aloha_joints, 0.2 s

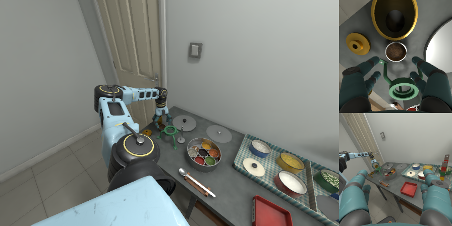R joints -22 50 41 136 130 -64 59, 360 -197 1148, 34 93 -15, 89 -37 -26, 112, tips 19 -66 131, 19 66 131, -19 66 131, -19 -66 131. L joints 68 106 -88 82 -75 75 -27, 277 634 885, 0 -11 -99, 100 0 0, 66, tips 19 41 131, 19 -41 131, -19 -42 131, -19 41 131. Torso joints 686. Base. Head 66 36. Camera 87 82 1402, 32 74 -59, 92 -40 0
[1.191, 1.848, -1.534, 1.426, -1.315, 1.311, -0.471, 0.59, 0.019, 0.041, 0.131, 0.019, -0.041, 0.131, -0.019, -0.042, 0.131, -0.019, 0.041, 0.131, -0.382, 0.881, 0.721, 2.374, 2.262, -1.122, 1.037, 1.00, 0.019, -0.066, 0.131, 0.019, 0.066, 0.131, -0.019, 0.066, 0.131, -0.019, -0.066, 0.131, 0.686, 0.000, 0.000, 0.000, 1.157, 0.632]

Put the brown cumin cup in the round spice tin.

[1.188, 1.850, -1.536, 1.440, -1.319, 1.301, -0.461, 0.59, 0.019, 0.041, 0.131, 0.019, -0.041, 0.131, -0.019, -0.042, 0.131, -0.019, 0.042, 0.131, -0.382, 0.882, 0.720, 2.374, 2.262, -1.122, 1.037, 1.00, 0.019, -0.066, 0.131, 0.019, 0.066, 0.131, -0.019, 0.066, 0.131, -0.019, -0.066, 0.131, 0.686, 0.000, 0.000, 0.000, 1.156, 0.632]
